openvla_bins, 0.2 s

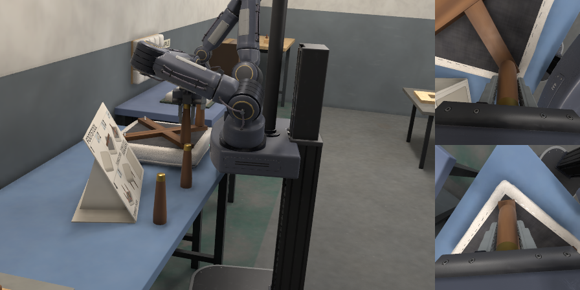R -73 -170 2200, -6 94 32, 52 30 -80, 34. L -121 -94 1968, -6 94 32, 100 6 3, 34. Base. Camera 734, 6 -95 -32

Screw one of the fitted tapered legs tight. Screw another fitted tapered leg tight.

128 128 128 130 97 118 104 128 128 128 130 97 118 104 128 128 128
